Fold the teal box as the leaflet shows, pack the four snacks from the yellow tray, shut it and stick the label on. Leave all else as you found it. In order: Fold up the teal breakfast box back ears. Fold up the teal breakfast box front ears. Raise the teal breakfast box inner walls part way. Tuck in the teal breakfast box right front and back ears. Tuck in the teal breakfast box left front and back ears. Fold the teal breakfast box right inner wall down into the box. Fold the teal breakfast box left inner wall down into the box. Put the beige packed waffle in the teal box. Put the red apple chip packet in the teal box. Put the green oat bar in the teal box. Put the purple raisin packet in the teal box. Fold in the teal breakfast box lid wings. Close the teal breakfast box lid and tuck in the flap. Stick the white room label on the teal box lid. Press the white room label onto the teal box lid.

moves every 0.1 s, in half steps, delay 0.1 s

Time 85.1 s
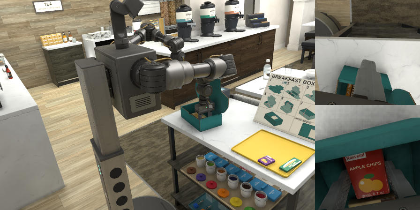C524 R557675565500600500408500460055e571574514 L525637626500600500591500542000e479543657

hold
hold
R500500500
hold
hold
R501474498
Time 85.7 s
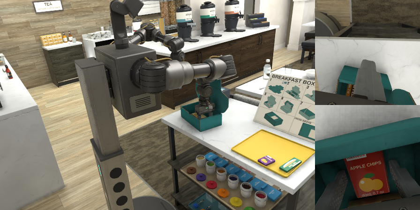C524 R557676565500600500408500460067e571575514 L525637626500600500591500542000e479543657

R501444498
R500412500
R499400496500498500479e513424487
R509402474499490502500e520422467
R520420448499480502500e527432446
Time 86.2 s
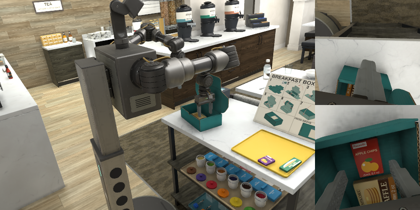C524 R557658564500600501409501459067e573564512 L525637626500600500591500542000e479543657

R532454420500468500500
R540480404500460500500
R543496394497458501500
R542498396497458501500
R544498397500456500500e524484398
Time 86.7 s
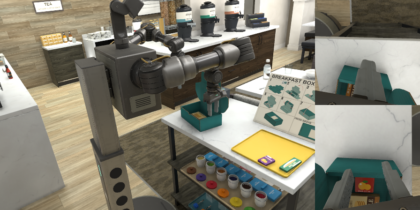C524 R566649542500600500426500433046e582553493 L525637626500600500591500542000e479543657

R549500401500456500500e518482398
R558504406500458500500
R565508410500460500500
R570508412500460500500
R570510414498460499500
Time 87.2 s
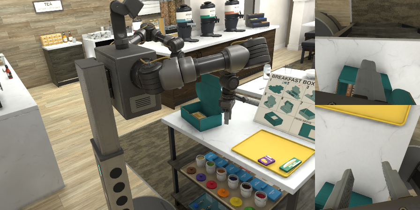C524 R581650518500600501456500410046e586551467 L525637626500600500591500542000e479544657

R572510415498458499500e496494425
R572510415500458500500e493496428
R571508417501458498500e491506427
R570510412500460500500e490518431
R570510414500460500500e489516439
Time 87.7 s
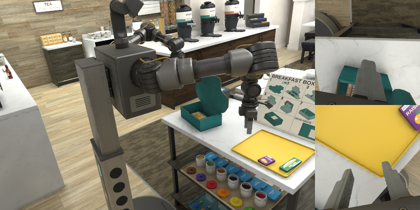C524 R599653496500600500491500400046e585551447 L525637626500600500591500542000e479543657

R570510414498458499500e489524445
R569510416499458497500e490518456
R572510415501460498500e490516463
R572508413501460498500e490518467
R570510414500458500500e495520479
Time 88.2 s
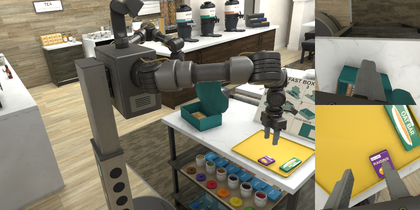C524 R617655473500600500526500404046e583556434 L525637626500600500591500542000e479543657

R568520420500460500500e500526494
R561530426498464499500e504532506
R537534455499478497500e504526506
R514532484
R500520500
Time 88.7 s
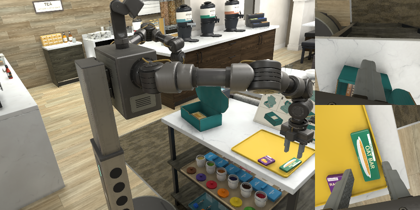C524 R631662456500600500552500414046e582562432 L525637626500600500591500542000e479543657

hold
hold
hold
R500520500500498500500
R501540498
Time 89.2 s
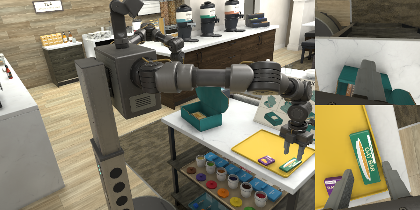C524 R631664457500600500552500414046e583564432 L525637626500600500591500542000e479543657

R499548497
R500540500
R500528500
R500518500500500500496
R498510499
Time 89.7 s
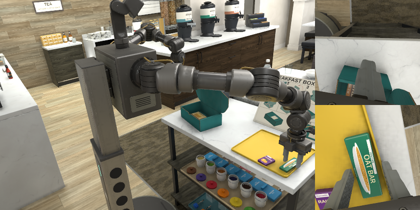C524 R631674456500600500552500415046e583570435 L525637626500600500591500542000e479543657

R500506500
R500502500500500500496
hold
R499502502500500500496
hold
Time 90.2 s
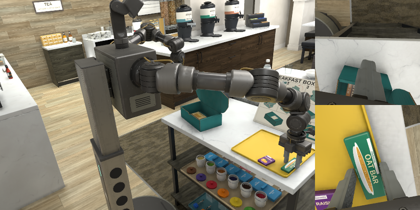C524 R631674456500600500552500415037e583571436 L525637626500600500591500542000e479543657

hold
hold
R499474504502500501496
R494446511502502501500
R480424527500512500500
R461424546500524500500
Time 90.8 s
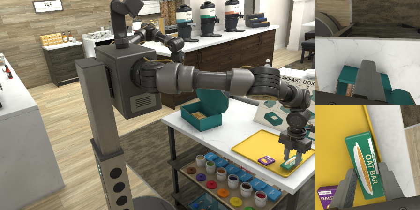C524 R631669457500600500552500415036e583568434 L525637626500600500591500542000e479543657

R444442570500540500500
R431468582499550502500
R427484589499556502500e504496518
R425488588499558502500e511496523
R425486588502558501500e510500531 Le500498500
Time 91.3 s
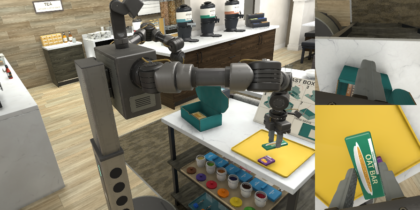C524 R617657474501600500519500402036e582561432 L525637626500600500591500542000e479543657

R422486592502558501500e512502540
R421488589499558502500e514502551 Le500504500
R424486590499558502500e515488567
R424488590499558502500e515484573
R424486590502558501500e511480580
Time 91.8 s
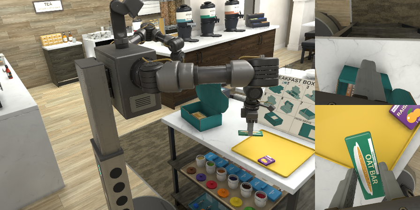C524 R597654497500600500469500405036e585561443 L525637626500600500591500542000e479543657

R423486590500560500500e509480585
R425486588500558500500e504488592
R426486591500556500500e500494597
R430488592502550501500e491480605
R436492599501538503500e484482613
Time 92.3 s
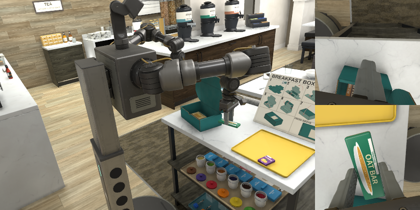C524 R578650520501600500427500432036e587557466 L525637626500600500591500542000e479544657

R445496604499524502500e480492614
R452496608500516500500
R455500607500510500500
R455500607502508501500
R456500610502510501500e450488608
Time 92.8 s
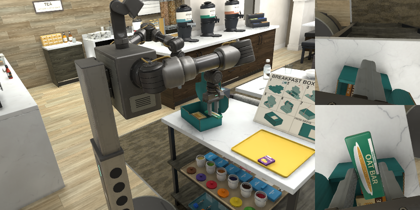C524 R564649547500600499414499450036e581556495 L525637626500600500591500542000e479544657

R457500608501510498500e442484607
R456498610501508498500e438494601
R455504607500508500500e433514595
R459516600502508501500e432522587
R471552572503506499500e446550564
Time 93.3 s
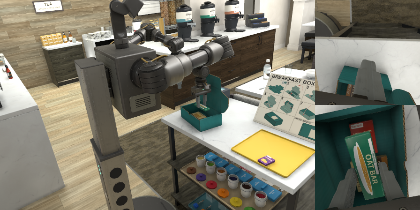C524 R552650575500600499410499457036e567555521 L525637626500600500591500542000e479544657

R484584539503504499500e467574540
R495588513
R502568501
R501544498
R499526497
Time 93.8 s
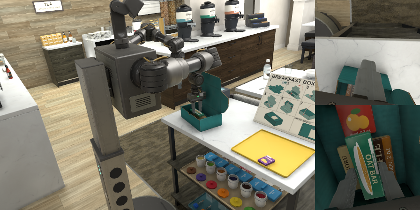C524 R548666585500600500408500460036e557570531 L525637626500600500591500542000e479543657

R500512500
R500508500500500500513
hold
R501502498
hold
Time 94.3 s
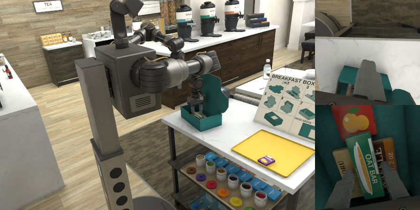C524 R548671585500600500408500460049e557573532 L525637626500600500591500542000e479543657

hold
hold
R500472500
R501440498500500500507
R505410491500498500500
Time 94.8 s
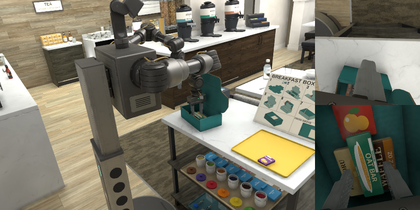C524 R548667585500600500408500460049e557572531 L525637626500600500591500542000e479544657

R508402477500494500500
R523424445498486499500e545432450
R535458411498480499500
R543484392499476502500
R547494389499474502500
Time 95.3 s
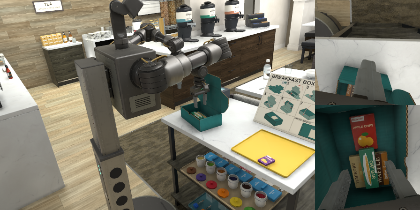C524 R553650572501600500413501450056e567556521 L525637626500600500591500542000e479544657

R547498389499472502500
R544498390500472500500e547482402
R542498392500472500500
R544498390498474499500
R547500389498472499500
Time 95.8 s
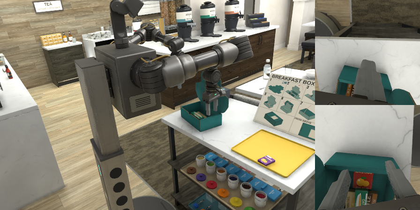C524 R565649544500600501428500430056e581552495 L525637626500600500591500542000e479543657

R550502392500468500500
R553508396499460502500e516490393
R557512397497454501500
R558512399498450499500
R560514400500450500500
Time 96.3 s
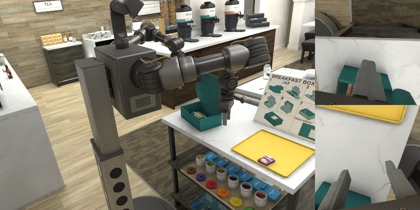C524 R578651517500600500456500410056e586550468 L525637626500600500591500542000e479544657

R561516398500448500500
R560516400500448500500
R561516398501448498500e485518408
R560514400501448498500e482520411
R560516400498448499500e480526417
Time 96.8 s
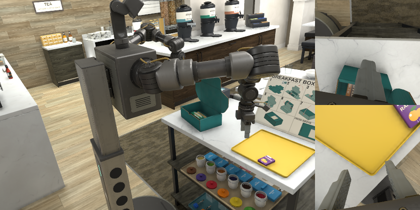C524 R594655491500600500499500400056e585553442 L525637626500600500591500542000e479543657

R560518400498448499500
R557526403500450500500
R553532415501454498500e482526449
R533536446501470498500e490534475
R514534477
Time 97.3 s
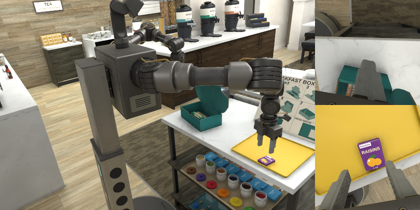C524 R608661467500600500541500409056e580559425 L525637626500600500591500542000e479543657

R503520499
hold
hold
hold
hold
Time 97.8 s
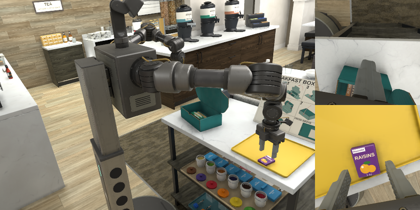C524 R609665466500600500543500410056e579562424 L525637626500600500591500542000e479543657

hold
R500520500
R498540499
R498548499
R500540500
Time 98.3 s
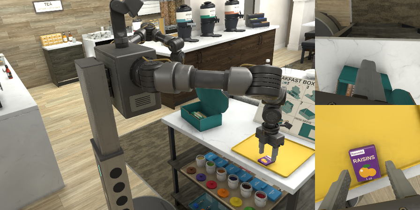C524 R609670466500600500543500410056e580564425 L525637626500600500591500542000e479543657

R500528500
R498520499500500500496
R500510500
R500506500
R499502502500500500496
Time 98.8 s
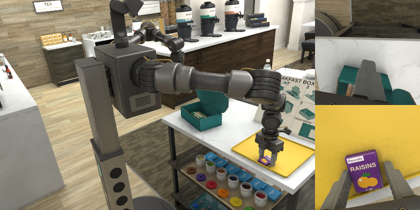C524 R609676466500600500543500410052e580569427 L525637626500600500591500542000e479543657

hold
R500500500500500500496
hold
R498498499500500500496
hold
R500500500
R500496500
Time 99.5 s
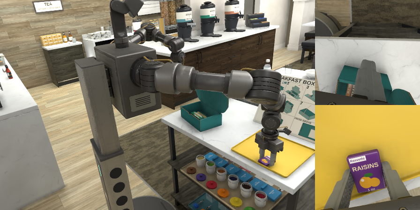C524 R609676466500600500543500410045e580569427 L525637626500600500591500542000e479543657

R499472504
R495446509500502500500
R485426526500512500500
R472420545500526500500
R459440569499544502500e511470529 Le501500498
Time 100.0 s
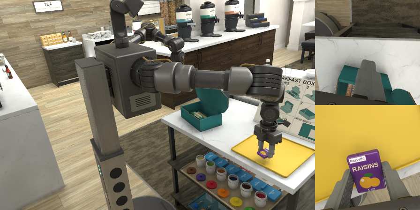C524 R607665470501600500538500407045e580564425 L525637626500600500591500542000e479543657

R449464586499558502500
R443480597499566502500
R441482596500566500500
R442482594500566500500
R442480594500568500500e519494581
